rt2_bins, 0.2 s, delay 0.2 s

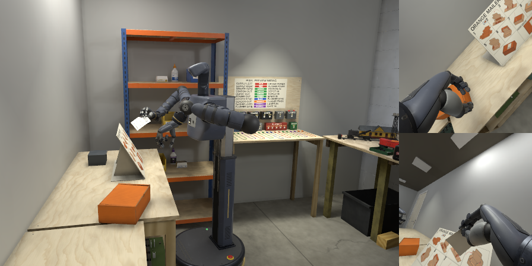R 363 -276 308, 43 84 -33, 49 9 87, 0, tips 14 45 121, 23 49 124, 5 54 123, -10 43 56, -22 42 51. L 391 342 248, 0 0 -100, -91 42 0, 24, tips 15 -27 125, 23 -66 126, 6 -67 126, -9 -40 66, -21 -39 60. Base. Camera 788 1742 607, -37 -91 -20, -93 38 1

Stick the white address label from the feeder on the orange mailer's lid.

0 134 147 128 128 128 128 255 128 128 128 128 128 128 128 128 128 128 128 128 128 128 128 128 128 128 128 128 128 191 128 128 128 128 128 128 128 128 128 128 128 128 128 128 128 128 128 128
